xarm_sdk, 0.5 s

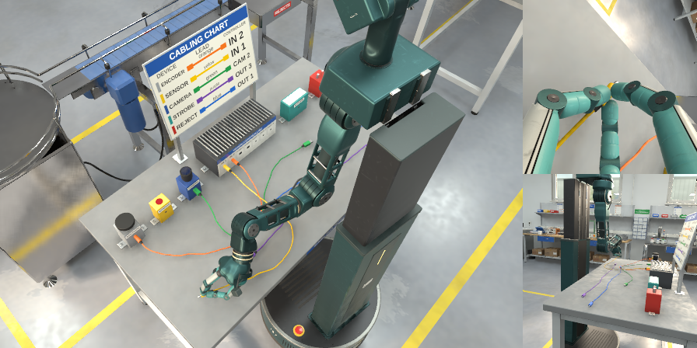R 60 480 59, 16 76 -63, 91 13 39, 4, tips 0 -8 149, 9 5 153, -12 7 150. Base. Camera -403 634 1311, 46 -35 -82, -61 -79 0
arm.set_servo_cartesian([60.2, 479.8, 58.6, 148.3, -42.3, 120.5])
arm.set_gripper_position(25)
arm.move_thumb(0.0, -8.1, 149.0)
arm.move_index(8.7, 5.0, 152.6)
arm.move_middle(-11.6, 6.7, 150.4)
base.move(0.0, 0.0, 0.0)

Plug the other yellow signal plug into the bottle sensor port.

arm.set_servo_cartesian([134.5, 464.1, 81.4, 149.5, -41.2, 99.1])
arm.set_gripper_position(75)
arm.move_thumb(0.0, 13.6, 134.2)
arm.move_index(7.9, 5.0, 152.4)
arm.move_middle(19.3, -11.7, 123.8)
